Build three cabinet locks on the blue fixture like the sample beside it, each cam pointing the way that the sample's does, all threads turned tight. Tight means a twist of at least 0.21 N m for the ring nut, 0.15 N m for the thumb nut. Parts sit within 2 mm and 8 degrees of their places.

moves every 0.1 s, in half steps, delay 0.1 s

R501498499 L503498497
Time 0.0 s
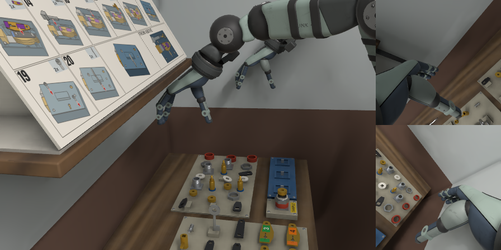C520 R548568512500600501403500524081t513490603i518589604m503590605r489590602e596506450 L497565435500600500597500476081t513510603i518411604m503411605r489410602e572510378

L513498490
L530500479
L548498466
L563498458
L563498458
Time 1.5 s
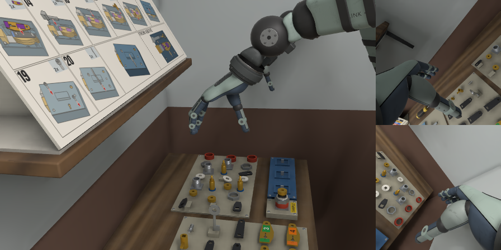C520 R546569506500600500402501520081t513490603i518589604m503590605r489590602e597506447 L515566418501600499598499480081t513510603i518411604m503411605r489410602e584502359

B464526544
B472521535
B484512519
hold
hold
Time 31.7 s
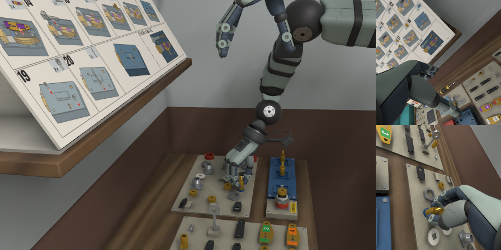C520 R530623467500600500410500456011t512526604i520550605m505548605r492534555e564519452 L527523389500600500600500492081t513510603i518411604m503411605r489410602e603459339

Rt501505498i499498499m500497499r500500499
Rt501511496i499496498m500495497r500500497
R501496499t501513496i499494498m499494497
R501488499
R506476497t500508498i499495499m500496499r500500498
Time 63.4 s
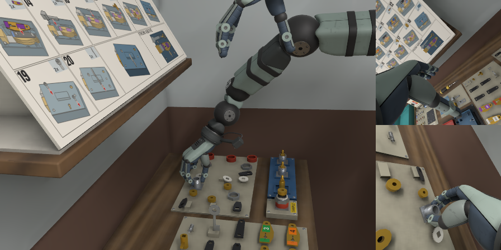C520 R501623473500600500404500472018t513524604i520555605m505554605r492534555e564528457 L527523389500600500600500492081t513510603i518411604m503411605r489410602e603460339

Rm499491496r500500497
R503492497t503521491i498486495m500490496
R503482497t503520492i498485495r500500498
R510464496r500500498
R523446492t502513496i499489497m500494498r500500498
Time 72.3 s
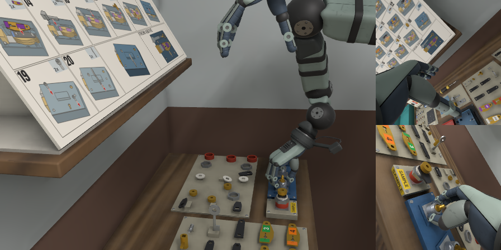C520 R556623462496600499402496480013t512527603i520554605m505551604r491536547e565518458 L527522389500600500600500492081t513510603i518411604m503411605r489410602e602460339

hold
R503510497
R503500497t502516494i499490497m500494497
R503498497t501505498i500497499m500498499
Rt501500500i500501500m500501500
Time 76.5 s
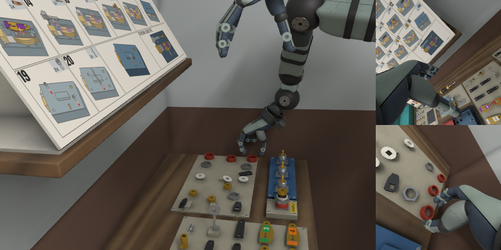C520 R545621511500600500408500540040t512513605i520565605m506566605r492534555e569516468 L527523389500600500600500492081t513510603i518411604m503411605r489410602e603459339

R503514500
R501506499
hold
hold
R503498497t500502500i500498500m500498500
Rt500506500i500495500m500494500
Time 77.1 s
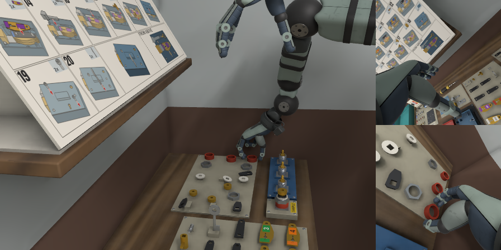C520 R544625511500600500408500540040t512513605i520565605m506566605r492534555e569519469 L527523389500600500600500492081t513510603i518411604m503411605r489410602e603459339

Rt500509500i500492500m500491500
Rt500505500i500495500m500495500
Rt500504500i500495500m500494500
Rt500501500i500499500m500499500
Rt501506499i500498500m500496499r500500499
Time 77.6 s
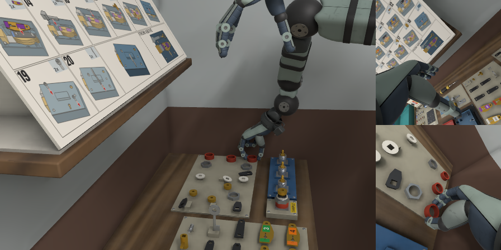C520 R544625511500600500408500540027t512519605i520558605m506558606r492534555e569519469 L527523389500600500600500492081t513510603i518411604m503411605r489410602e603459339

Rt501513497i499496499m499495498r500500497
R501496499t502515496i499494498m499493497
R501488499t501514496
R503474497t501514496i499492498m500492497r500500498
R511454492r500500498
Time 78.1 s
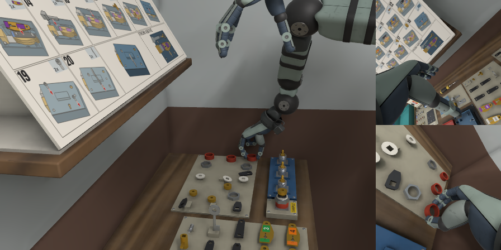C520 R545624511500600500408500540024t513521604i520558605m505558605r492534553e569518469 L527523389500600500600500492081t513510603i518411604m503411605r489410602e603459339

R524438485r500500498
R548438472
R571448461r500500498
R582472455499500499500
R580496455e506498511
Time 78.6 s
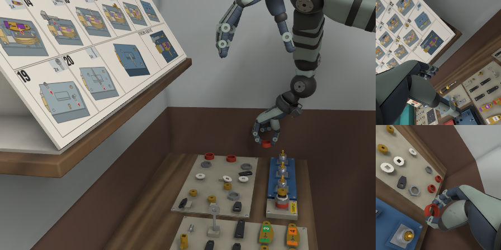C520 R557609504499600500408499540024t513521604i520558605m505557605r492534550e571505466 L527523389500600500600500492081t513510603i518411604m503411605r489410602e603459339

R551520472r500501498e498522516
R520534489e496532516
R504524496
hold
R503498497t500514497r499501499
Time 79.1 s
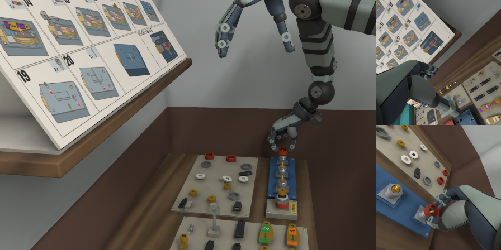C520 R565615500500600500408500540024t513521604i520558605m505557605r492535547e572509470 L526523389500600500600500492081t513510603i518411604m503411605r489410602e602459339

hold
hold
hold
hold
R503498500
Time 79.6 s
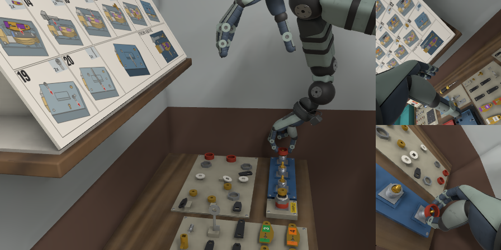C520 R566615500500600500408500540024t512521605i520557605m505557605r491536547e572509470 L527523389500600500600500492081t513510603i518411604m503411605r489410602e602459339

R503498500
hold
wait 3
R501500496
R501504496
R500508497
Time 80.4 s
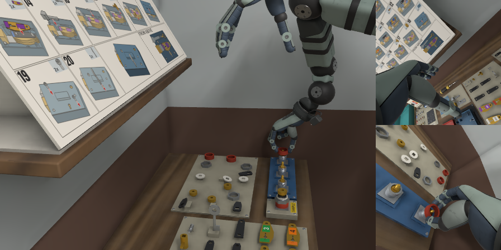C520 R566615500500600500408500540024t512521605i520557605m505557605r491536547e572509470 L527523389500600500600500492081t513510603i518411604m503411605r489410602e602459339

R501508499
R504508499
R503510497
R501510499
R501508499
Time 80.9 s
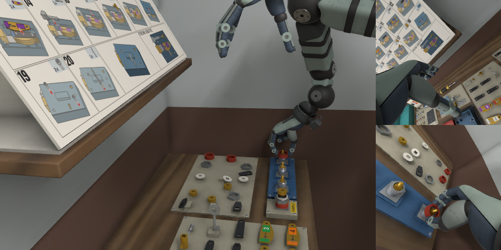C520 R566617500500600500408500540024t512521605i520557605m505557605r491536547e571512471 L527523389500600500600500492081t513510603i518411604m503411605r489410602e602459339

R501508499
R503508497
R503510497
R501510499
R501508499
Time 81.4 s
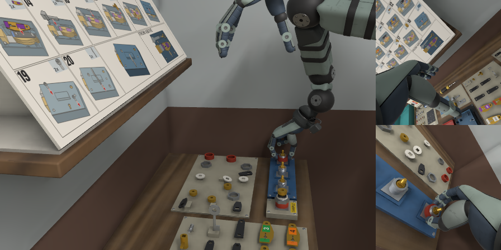C520 R566621500500600500408500540024t512521605i520557605m505557605r491536547e571514472 L527523389500600500600500492081t513510603i518411604m503411605r489410602e602459339

R501506499
hold
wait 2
Rt501511497i500495499m500495499
Rt500504500i500498500m500498500
Rt500499500i500501500m500501500
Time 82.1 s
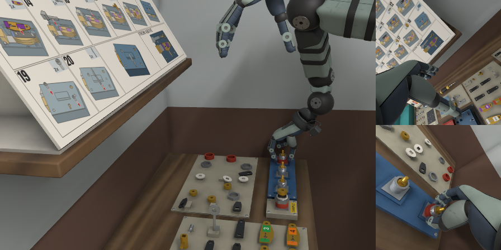C520 R565622500500600500409500540025t511520605i520557605m505558605r491536547e571516472 L527523389500600500600500492081t513510603i518411604m503411605r489410602e602459339

hold
Rt500499500i500501500m500501500
Ri500501500m500501500
Rt500497500i500503500m500503500
Rt500496500i500504500m500504500
Ri500503500m500503500r500500501
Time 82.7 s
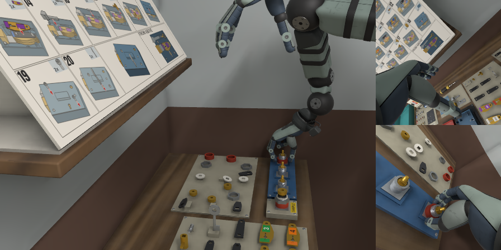C520 R565623500500600499408500540031t511517605i520560605m505560605r491536547e571516472 L527523389500600500600500492081t513510603i518411604m503411605r489410602e602459339

Rt501499500r500499504
R503494497
R503476497r500499504
R500456500t501500500i500501500m500501500r500499505
R484438504t501498500i500503500m500503500
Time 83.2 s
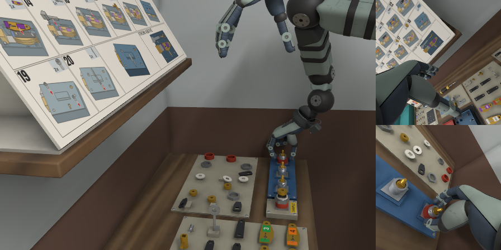C520 R565619500500600500408500540035t512515605i520562605m505563605r491535551e571514471 L527523389500600500600500492081t513510603i518411604m503411605r489410602e602459339

R465432512i500503500r501499503
R435450522r501500502
R411478532e488496465
R399498537e485520479
R398506539e487528493
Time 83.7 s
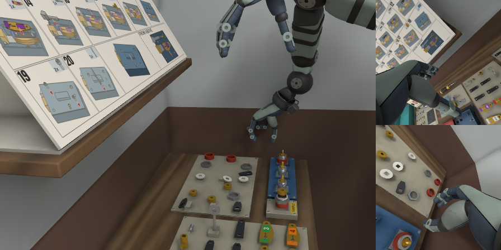C520 R549608506500600500408500540039t513514605i520565605m505565605r492534555e571503464 L527523389500600500600500492081t513510603i518411604m503411605r489410602e602459339

R401510539e489538506
R405516538
R406526536
R409534533
R425538529503500503500
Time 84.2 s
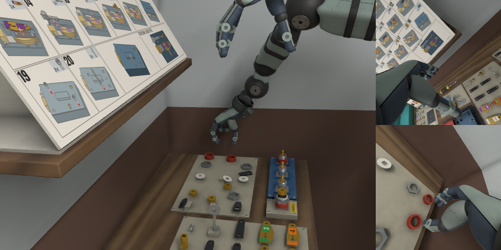C520 R522613516501600499408501540040t513514605i520565605m505565605r492534556e569514466 L527523389500600500600500492081t513510603i518411604m503411605r489410602e603459339

R445538521
R472522511
R493504501
hold
hold
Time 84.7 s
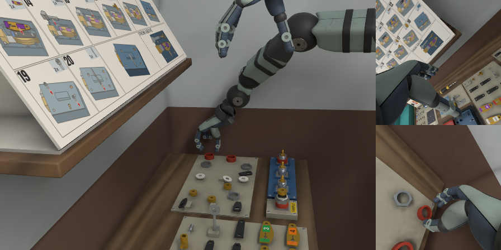C520 R511620520500600500408500540040t513514605i520565605m505565605r492534556e569528471 L527523389500600500600500492081t513510603i518411604m503411605r489410602e603459339

hold
hold
R503512497
R503524494
R503522494
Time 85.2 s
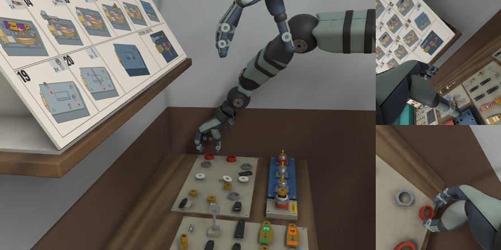C520 R511622519500600500408500540040t513514605i520565605m505565605r492534556e569528471 L527523389500600500600500492081t513510603i518411604m503411605r489410602e603459339

R503512497
R503506497
R503500497
hold
Rt500503500i500499500m500498500
Rt500506500i500495500m500495500
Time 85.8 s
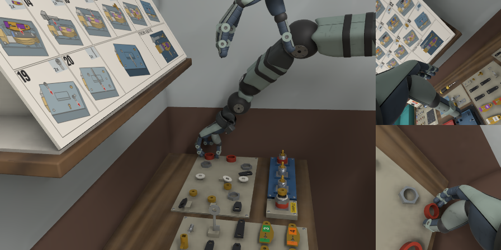C520 R512625519500600500408500540040t513514605i520565605m505565605r492534556e570532472 L527523389500600500600500492081t513510603i518411604m503411605r489410602e603459339

Ri500492500m500492500
Rt500505500i500495500m500495500
Rt500505500i500495500m500495500
Rt500501500i500499500m501500500
Rt500506498i499497499m500498499r500500499
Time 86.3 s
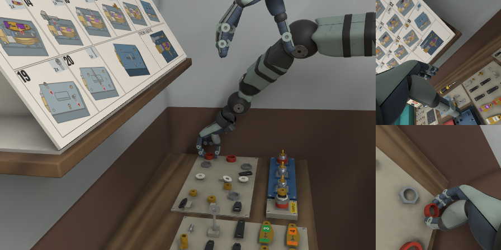C520 R512625519500600500408500540027t513519605i520559605m505559605r492534556e570532472 L527523389500600500600500492081t513510603i518411604m503411605r489410602e603459339

Rt501511497i499495499m500495498r500500497
R503496497t501514496i499493498m500493498
R503486497m500494498
R504472496t501513497i499492498m500493498r500500498
R517456483r500500498
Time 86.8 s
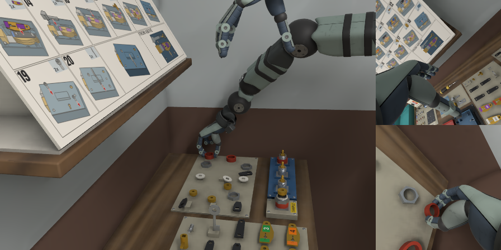C520 R512625519500600500408500540025t513521604i520559605m505558605r492534553e569531471 L527523389500600500600500492081t513510603i518411604m503411605r489410602e603459339

R537446466r500500498
R558450451r500500498
R573460440e492436449
R581470434499500499500r500500498e495446446
R583478433e499454453
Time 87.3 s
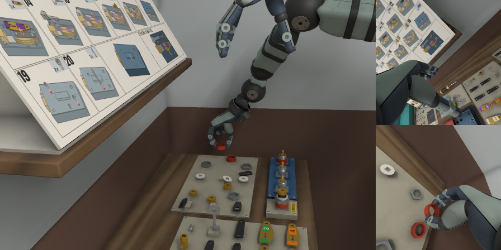C520 R523613510499600501408499540024t513521604i520558605m505557605r492534550e567513462 L527523389500600500600500492081t513510603i518411604m503411605r489410602e603459339

R584486434
R585490433r499501498
R585494433
R584498431500498497500
R583502433
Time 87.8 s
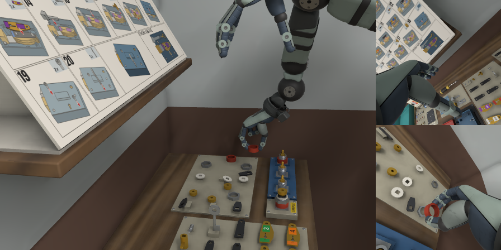C520 R545609493499600500409499540024t513521604i520558605m505557605r491535547e568503451 L527523389500600500600500492081t513510603i518411604m503411605r489410602e603459339

R577508438
R551522461
R524532485
R507524496
hold
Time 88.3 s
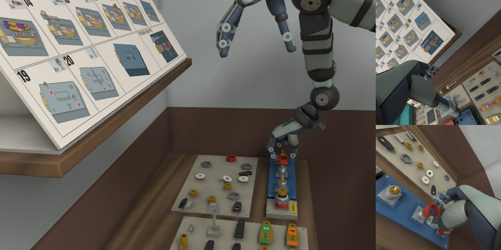C520 R561613480500600500408500540024t513521604i520558605m505557605r491535547e567505450 L527523389500600500600500492081t513510603i518411604m503411605r489410602e602459339

hold
R503498497
hold
R501500499500500503500
R501502501499500504500
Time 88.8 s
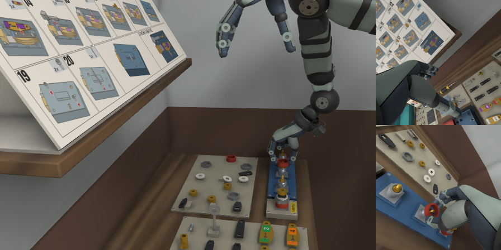C520 R561615480500600500408500540024t513521604i520558605m505557605r491535547e566506451 L527523389500600500600500492081t513510603i518411604m503411605r489410602e603459339

R503506500
R501508499
R503510497
R503510497
R501510499501500501500
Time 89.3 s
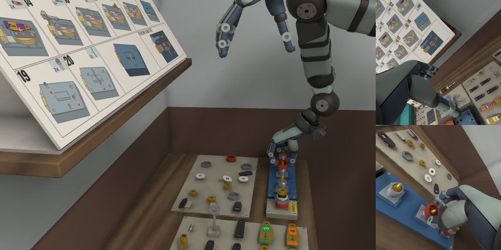C520 R561617480499600499408499540024t513521604i520558605m505557605r491535547e566509453 L527523389500600500600500492081t513510603i518411604m503411605r489410602e602459339

R503510500
R503510500
R501508499
R503508497e496512493
R503510497e496512493
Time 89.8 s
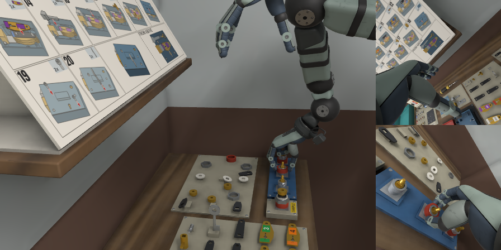C520 R561620480498600500408498540024t513521604i520558605m505557605r491535547e565512453 L527523389500600500600500492081t513510603i518411604m503411605r489410602e603459339

R501510499e497510497
R501508499e497510497
R503504500
hold
hold
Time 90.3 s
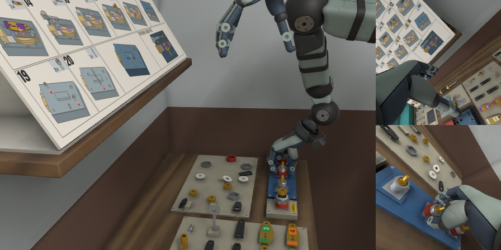C520 R561622480498600500408498540024t513521604i520558605m505557605r491535547e565515453 L527522389500600500600500492081t513510603i518411604m503411605r489410602e603459339

Rt501507498i500496499m500497499
Rt500499500i500499500m500499500
Ri500501500m500501500
hold
Rt501500500i500502500m500502500
Rt500499500i500502500
Rt500497500i500504500m500504500
Ri500502500m500503500
Rr500499503
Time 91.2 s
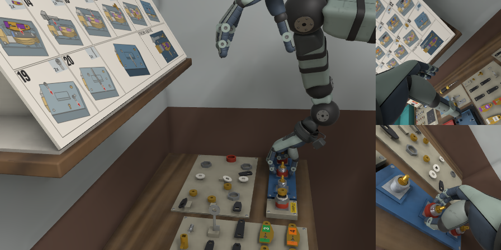C520 R561623480498600500408498540032t513517604i520562605m505561605r491535547e565515453 L527523389500600500600500492081t513510603i518411604m503411605r489410602e602459339

Rm500501500r500499504
R503488497r500499505
R503468497r500499505
R494450506t500497500i500503500m500503500r500500504
R480438520500498500500
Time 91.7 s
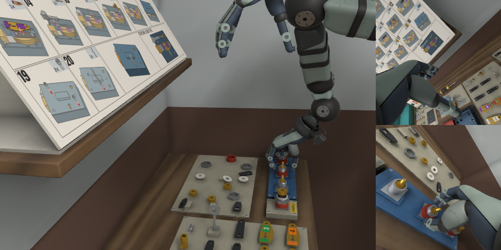C520 R561620480498600500408498540034t513516604i520562605m505562605r491534552e565512452 L527523389500600500600500492081t513510603i518411604m503411605r489410602e603459339

R460448539500494500500m500503500r500500502
R442474560500492500500
R432498573500490500500
R427510577501490499500
R427516574501490499500
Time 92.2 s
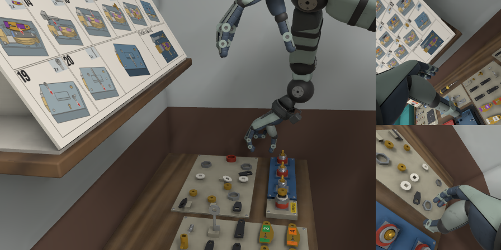C520 R546611495499600500406499533040t513513604i520565605m505566605r491534555e569504457 L527523389500600500600500492081t513510603i518411604m503411605r489410602e602459339

R430524572500492500500
R440532565500492500500
R452536551501490501500
R467528532501492501500
R487512513
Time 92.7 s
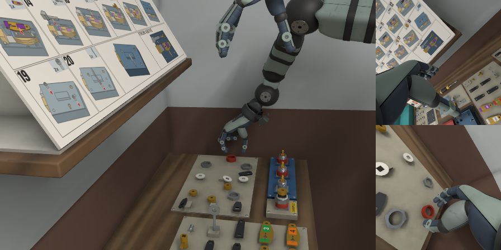C520 R530619512500600499403500524040t513513604i520565605m505566605r491534556e569517469 L527523389500600500600500492081t513510603i518411604m503411605r489410602e603459339

hold
hold
hold
R501498499
R501502499
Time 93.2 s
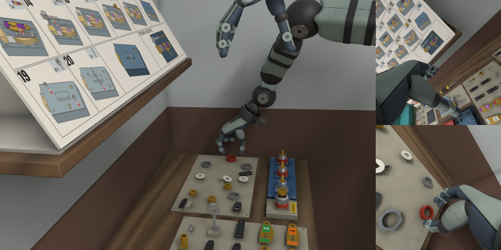C520 R529620513500600500403500524040t513513604i520565605m505566605r491534556e570520470 L527522389500600500600500492081t513510603i518411604m503411605r489410602e603459339

R500512500
R500520500
R501520499
R503514497
R503506497
